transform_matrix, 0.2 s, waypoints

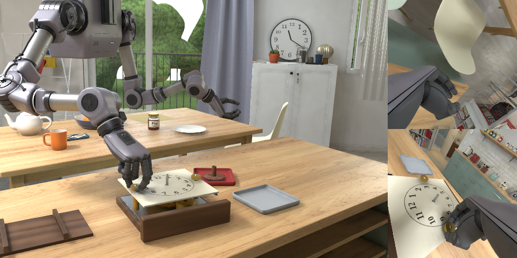R 486 -560 943, -1 0 -100, 98 -20 -1, 17, tips 14 31 124, 22 64 125, 5 62 125, -11 40 60, -27 38 55. L 557 308 998, 84 55 4, -3 -2 100, 17, tips 15 -31 124, 22 -62 125, 5 -63 125, -12 -63 121, -32 -64 109. Base. Camera 891 -1374 1301, -29 93 -23, 95 31 2
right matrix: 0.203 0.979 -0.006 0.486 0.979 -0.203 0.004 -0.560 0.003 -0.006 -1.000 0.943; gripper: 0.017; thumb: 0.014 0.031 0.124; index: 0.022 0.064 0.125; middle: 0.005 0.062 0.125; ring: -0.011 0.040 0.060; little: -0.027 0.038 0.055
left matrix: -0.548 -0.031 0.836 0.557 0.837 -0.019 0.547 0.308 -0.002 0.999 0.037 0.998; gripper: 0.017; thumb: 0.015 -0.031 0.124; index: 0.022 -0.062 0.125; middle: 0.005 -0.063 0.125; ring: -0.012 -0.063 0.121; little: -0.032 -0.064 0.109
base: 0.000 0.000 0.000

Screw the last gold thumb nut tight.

right matrix: 0.634 0.773 -0.001 0.487 0.773 -0.634 -0.001 -0.560 -0.002 0.000 -1.000 0.943; gripper: 0.002; thumb: 0.017 0.051 0.117; index: 0.021 0.052 0.121; middle: 0.005 0.052 0.121; ring: -0.011 0.040 0.059; little: -0.027 0.038 0.053
left matrix: -0.548 -0.032 0.836 0.558 0.837 -0.019 0.547 0.308 -0.001 0.999 0.037 0.999; gripper: 0.016; index: 0.021 -0.062 0.125; middle: 0.005 -0.064 0.125; ring: -0.012 -0.062 0.122; little: -0.032 -0.063 0.109
